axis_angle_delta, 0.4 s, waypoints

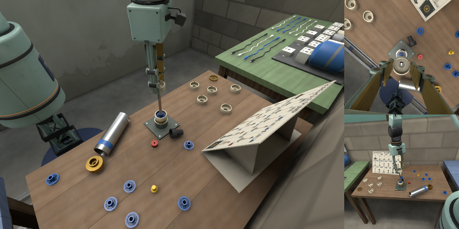R 405 -510 244, 0 0 -100, -80 -59 0, 51. Camera 136 -888 584, 44 50 -74, 75 -67 0

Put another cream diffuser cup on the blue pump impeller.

position: 0.0 -0.1 -9.2; rotation: -0.61 -0.78 -0.14 0.1; gripper: 4.2
